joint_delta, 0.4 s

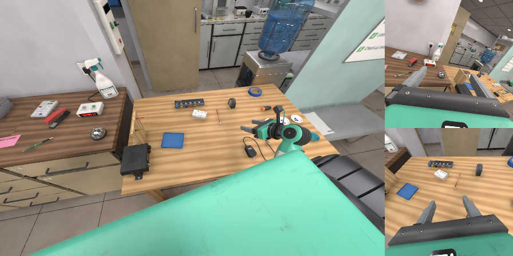R joints -8 1 48 138 49 -92 145, 404 -429 1023, 79 16 -59, 19 -98 -1, 68. L joints -17 38 69 106 -62 83 -37, 363 614 1222, 84 -54 -7, -52 -83 21, 110. Torso joints 748. Base. Head -20 53. Camera 121 -24 1531, 57 -21 -80, -34 -94 0

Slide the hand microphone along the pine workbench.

R463507479451387473520500 B500500500
